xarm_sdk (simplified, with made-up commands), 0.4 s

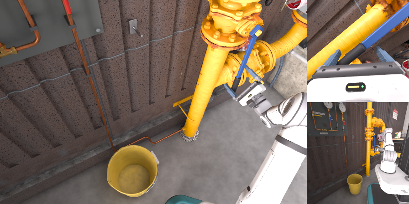R 99 -647 768, 73 -68 8, -40 -33 86, 110. Camera 284 79 1568, 13 -52 -84, -96 -28 2
arm.set_servo_cartesian([99.0, -646.7, 768.4, 84.9, -30.5, 49.4])
arm.set_gripper_position(850)

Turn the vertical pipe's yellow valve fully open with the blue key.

arm.set_servo_cartesian([101.3, -641.1, 802.9, 97.4, -43.8, 36.7])
arm.set_gripper_position(554)
